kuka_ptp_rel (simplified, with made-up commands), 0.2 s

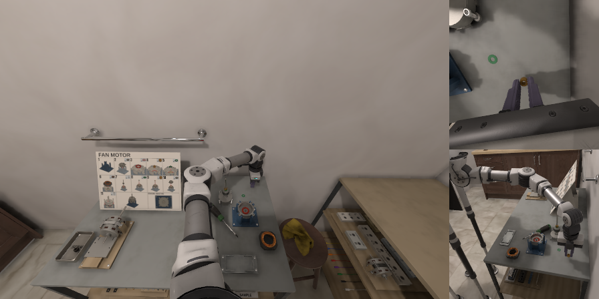R joints -4 84 100 67 92 78 41, 788 -310 40, 0 0 -100, 97 -26 0, 15. Torso joints 659. Base. Camera 255 -20 707, 79 -19 -58, -23 -97 0

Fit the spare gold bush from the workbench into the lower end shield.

PTP_REL {A1 0.39, A2 -1.10, A3 0.65, A4 -0.95, A5 0.58, A6 -1.04, A7 0.34}
GRIP(9.1)
